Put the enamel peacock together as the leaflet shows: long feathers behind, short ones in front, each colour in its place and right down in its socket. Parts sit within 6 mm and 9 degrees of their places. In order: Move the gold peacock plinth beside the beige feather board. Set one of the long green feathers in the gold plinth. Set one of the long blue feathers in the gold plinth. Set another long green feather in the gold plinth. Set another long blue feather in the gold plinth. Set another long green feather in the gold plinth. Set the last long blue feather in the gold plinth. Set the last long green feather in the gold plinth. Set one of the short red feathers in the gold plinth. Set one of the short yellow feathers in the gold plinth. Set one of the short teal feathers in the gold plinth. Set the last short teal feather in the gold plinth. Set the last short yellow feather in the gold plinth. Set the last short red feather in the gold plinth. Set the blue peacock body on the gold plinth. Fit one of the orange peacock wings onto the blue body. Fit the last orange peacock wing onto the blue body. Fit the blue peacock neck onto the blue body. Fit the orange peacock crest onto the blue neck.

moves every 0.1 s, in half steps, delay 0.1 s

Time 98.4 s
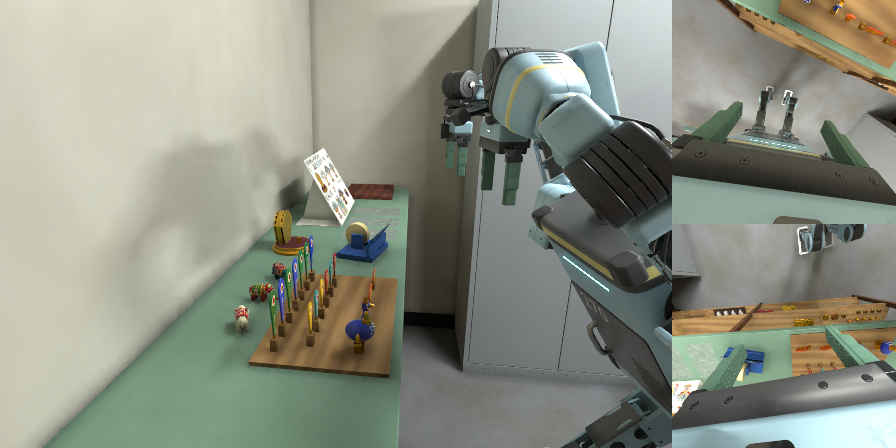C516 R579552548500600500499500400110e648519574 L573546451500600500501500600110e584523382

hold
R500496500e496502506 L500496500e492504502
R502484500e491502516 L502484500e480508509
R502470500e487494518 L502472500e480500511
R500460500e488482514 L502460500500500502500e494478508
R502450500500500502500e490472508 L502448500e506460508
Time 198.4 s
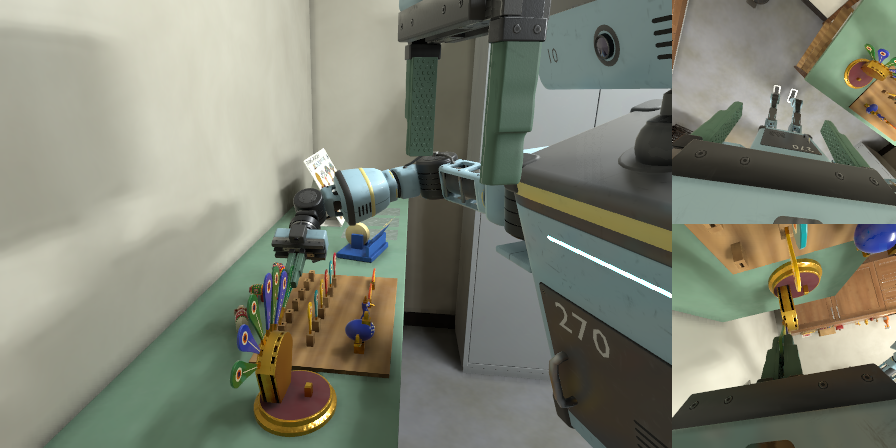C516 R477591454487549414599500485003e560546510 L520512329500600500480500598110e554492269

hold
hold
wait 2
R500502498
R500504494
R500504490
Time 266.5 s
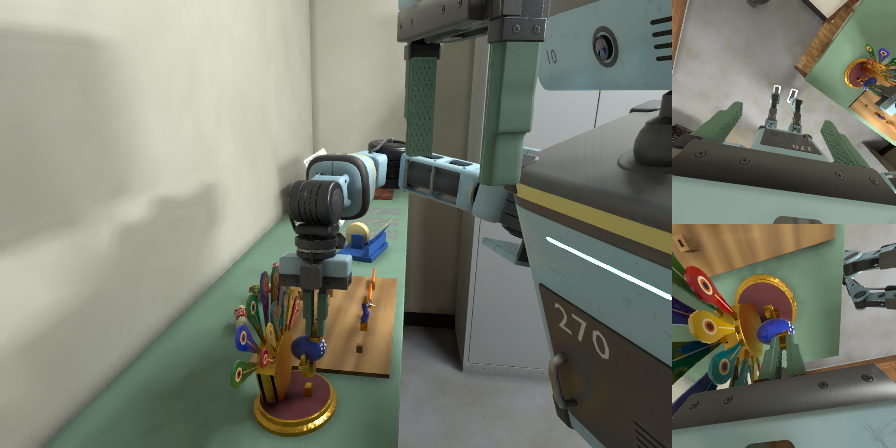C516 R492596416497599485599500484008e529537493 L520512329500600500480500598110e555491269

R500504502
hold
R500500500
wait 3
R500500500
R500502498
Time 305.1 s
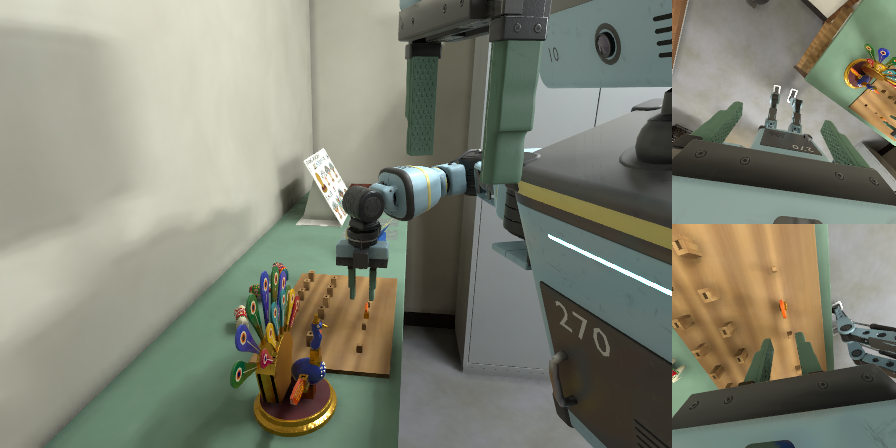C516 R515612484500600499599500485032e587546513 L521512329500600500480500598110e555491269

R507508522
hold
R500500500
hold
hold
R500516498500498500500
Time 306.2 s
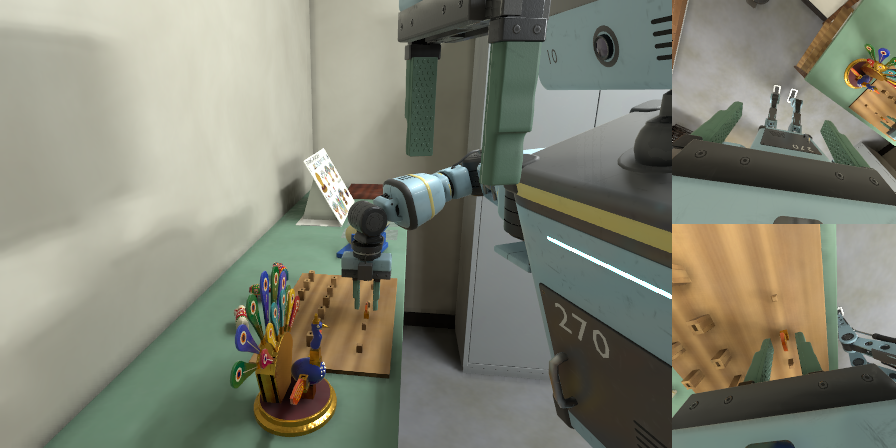C516 R517623490500600500599500486032e588545513 L520512329500600500480500598110e555491269

hold
R502500500500500500468
hold
R500500500
hold
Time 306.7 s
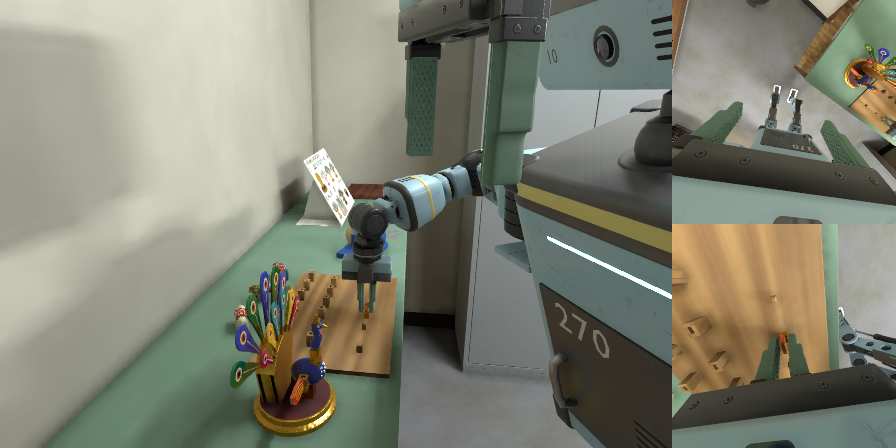C516 R517623490500600500599500486006e588545513 L520512329500600500480500598110e555491269

hold
hold
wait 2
R500478500
R498454494e512506500
R491438472
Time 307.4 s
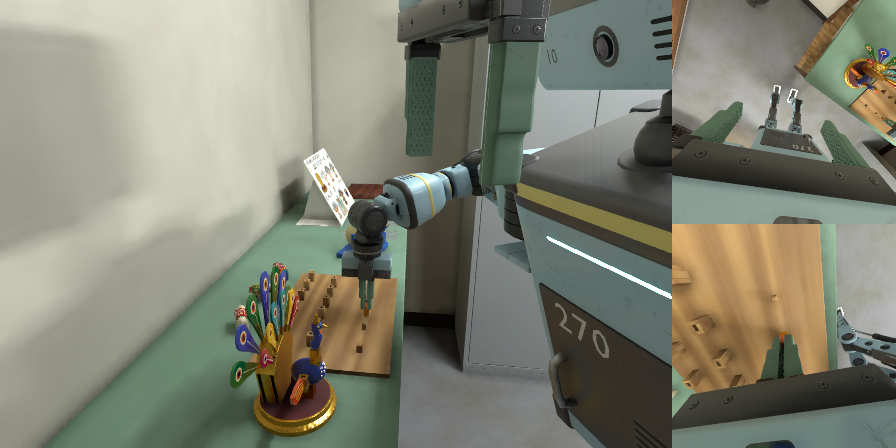C516 R517620490500600500599500486004e589545513 L520512329500600500480500598110e555491269

R484432450
R476436429
R469446415
R469452409500502500500
R469452411
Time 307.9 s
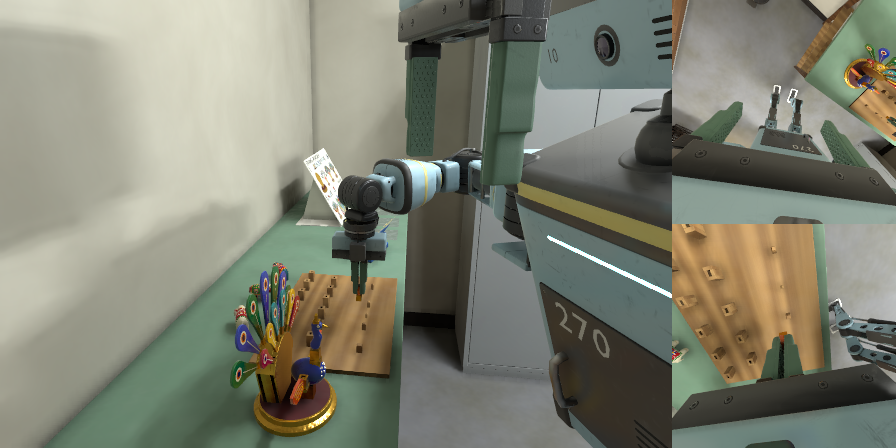C516 R511603473499600500599501486004e580545513 L520512329500600500480500598110e555491269

R469452411
R471452409
R469450409498502500500
R469450411
R469452411e405476457
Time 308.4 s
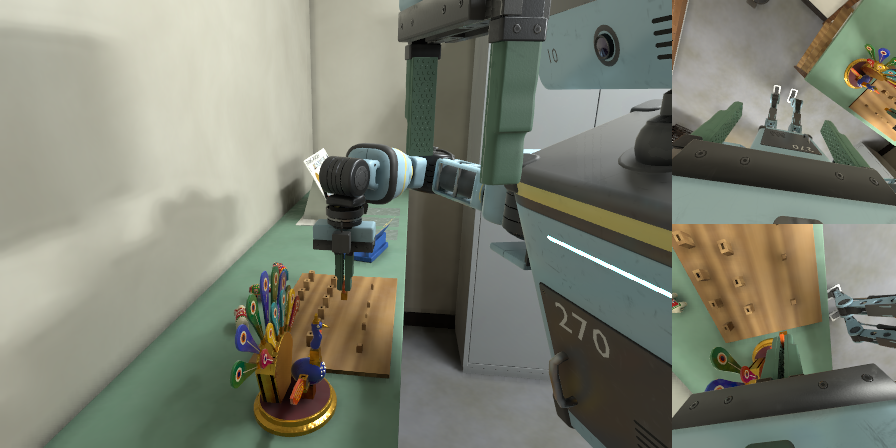C516 R503589448499600500599501484004e555544509 L520512329500600500480500598110e555491269

R469452409e406468449
R469452411500502500500
R471454413
R473462419
R478478433
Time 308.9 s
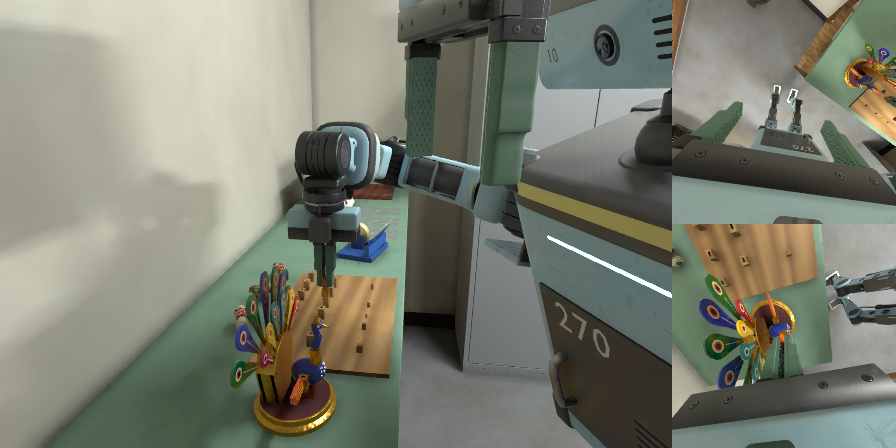C516 R495576423499600500599501483004e530536494 L520512329500600500480500598110e555491269

R485504460
R493526484498502500500
R500524498
hold
R500500500
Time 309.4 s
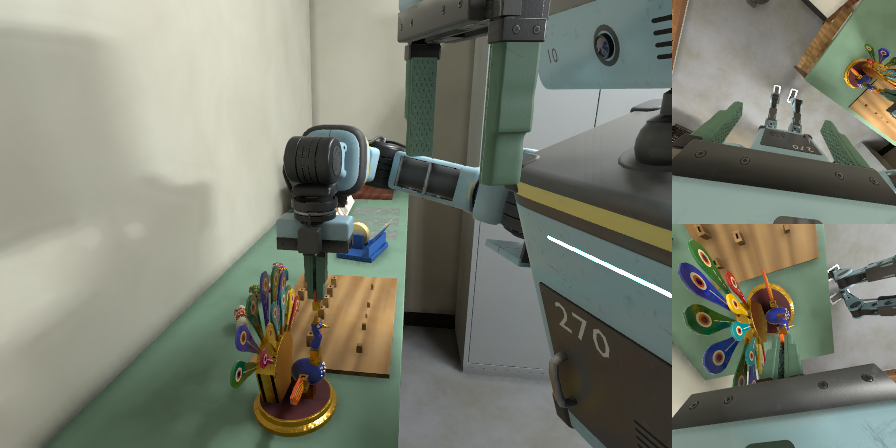C516 R492578416499600499598501482004e522536487 L520512329500600500480500598110e555491269

hold
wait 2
R500500500
R500502498
R498506498500498500500
R498508498
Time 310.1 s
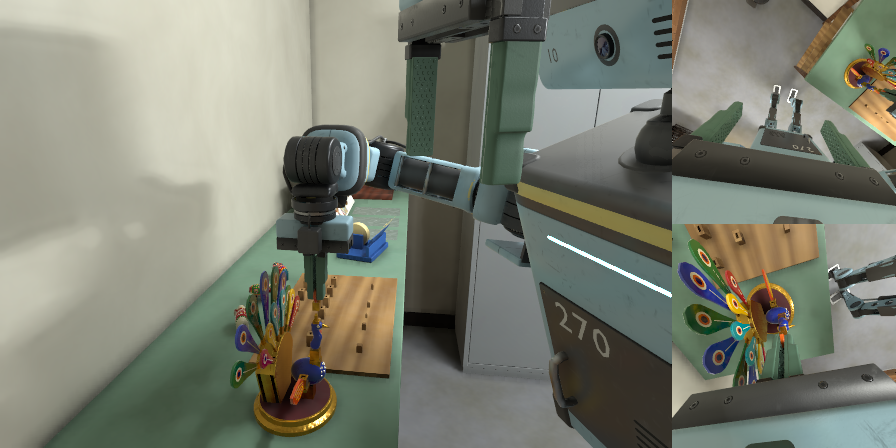C516 R492578415499600499598501482004e522536487 L520512329500600500480500598110e555491269

R498508498
R498508500
R498508500
R500510500
R500510500
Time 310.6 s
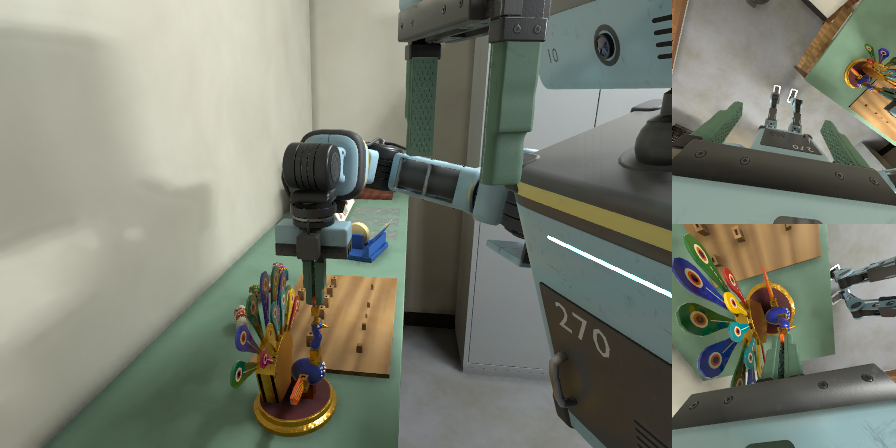C516 R492581415499600499599501483004e522537487 L520512329500600500480500598110e555491269

R500510500
R500510500
R500510500
R500510500
R500500500
